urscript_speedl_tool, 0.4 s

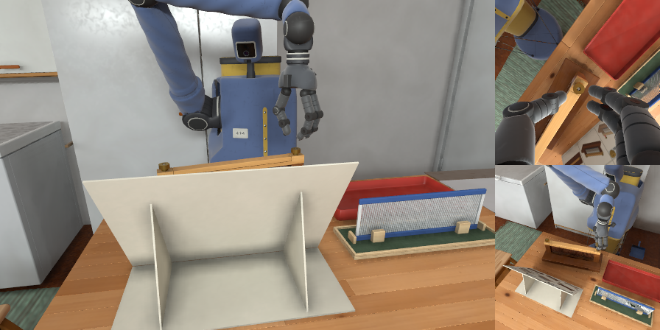R 131 197 845, 0 100 0, 70 0 -72, 37, tips 0 -31 176, 15 29 178, -15 29 178. Base. Camera 1283, -1 33 94, 100 2 0

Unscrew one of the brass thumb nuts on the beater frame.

speedl(in_tool([0.008, 0.001, 0.081, 0.00, 0.00, 0.29]), a=5)
rq_move(196)
set_thumb([0.000, -0.002, -0.001])
set_index([0.000, 0.000, 0.000])
set_middle([0.000, 0.000, 0.000])
set_base([0.000, 0.000, 0.000])
